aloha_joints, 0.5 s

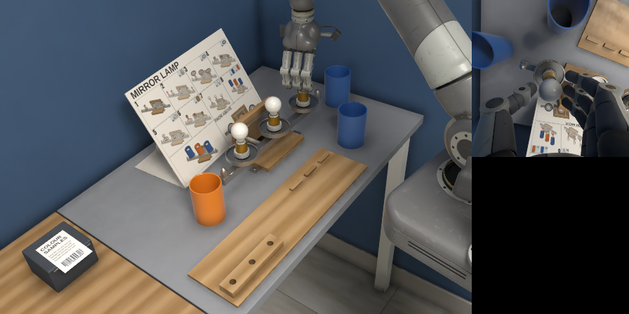R joints 5 42 -18 81 -4 72 -161, 668 -173 174, -2 3 -100, -42 90 4, 51, tips 0 -38 176, 30 35 178, 0 35 178, -30 35 178. Torso joints 814. Base. Camera -240 796 948, 62 -48 -62, -66 -74 -9
[0.085, 0.741, -0.312, 1.408, -0.076, 1.248, -2.813, 0.33, 0.000, -0.038, 0.176, 0.030, 0.035, 0.178, 0.000, 0.035, 0.178, -0.030, 0.035, 0.178, 0.814, 0.000, 0.000, 0.000]

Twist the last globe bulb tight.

[0.082, 0.741, -0.318, 1.410, -0.070, 1.247, -2.789, 0.21, 0.000, -0.030, 0.176, 0.030, 0.029, 0.178, 0.000, 0.028, 0.178, -0.030, 0.029, 0.178, 0.814, 0.000, 0.000, 0.000]
